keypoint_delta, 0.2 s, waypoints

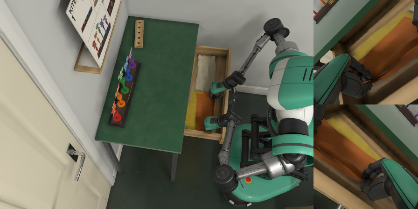R 312 1613 847, 9 100 -2, -99 9 9, 2, tips 17 41 122, 23 63 124, 5 52 123, -10 40 59, -21 39 54. L 266 1611 661, 9 100 -1, 96 -9 -26, 4, tips 15 -34 124, 24 -52 126, 7 -54 125, -10 -41 60, -22 -40 55. Base. Camera 2293, -2 89 45, 100 2 0

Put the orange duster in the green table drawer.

R497499501523498498481503502t498487503i500502501m501514502r500500503l500500502 L498499501522498494482503504t500507500i500486499m499487501r500500503l500500502 B500500500
